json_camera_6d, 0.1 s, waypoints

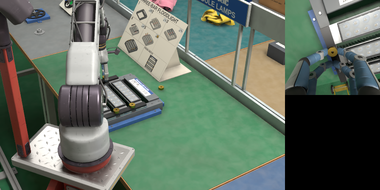R -188 -82 2000, 0 83 56, 23 54 -81, 19, tips 18 -17 146, 18 18 147, -18 7 143, -18 -6 143. Base. Camera 1128, 0 -83 -56
{"arm": {"position": [-0.188, -0.082, 2.000], "rotation": [0.972, -0.132, 0.194, 0.234, 0.542, -0.807], "gripper": 0.019, "thumb": [0.018, -0.017, 0.146], "index": [0.018, 0.018, 0.147], "middle": [-0.018, 0.007, 0.143], "ring": [-0.018, -0.006, 0.143]}, "base": [0.000, 0.000, 0.000]}

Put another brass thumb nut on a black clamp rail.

{"arm": {"position": [-0.181, -0.077, 1.990], "rotation": [0.596, -0.441, 0.671, 0.803, 0.330, -0.496], "gripper": 0.024, "thumb": [0.018, -0.020, 0.146], "index": [0.018, 0.021, 0.147], "middle": [-0.018, 0.010, 0.143], "ring": [-0.018, -0.010, 0.143]}, "base": [0.000, 0.000, 0.000]}
